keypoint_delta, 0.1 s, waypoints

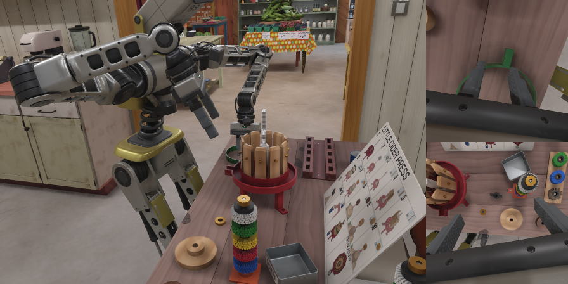R -16 268 707, 42 91 -1, -3 0 -100, 110. L 90 582 1173, -7 97 -25, -96 0 27, 37. Base. Camera 1394, -2 41 91, 100 6 0

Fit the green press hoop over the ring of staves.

R500500500500500500500500500 L500500500499501500499501500 B500500500
